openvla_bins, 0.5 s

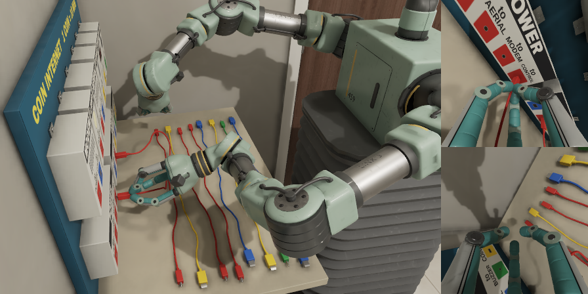R -201 -123 1079, -16 18 97, 16 98 -15, 21, tips 0 -19 147, 16 9 146, -16 9 146. L -195 102 812, -92 39 2, -32 -73 -61, 0, tips 0 4 144, 9 -5 146, -8 -4 146. Base. Camera 1504, 0 -81 -58

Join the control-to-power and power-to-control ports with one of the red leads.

128 128 128 128 128 128 39 128 128 128 128 128 128 128 128 128 124 129 127 128 128 128 0 128 128 128 128 128 128 128 128 128 128 128 128
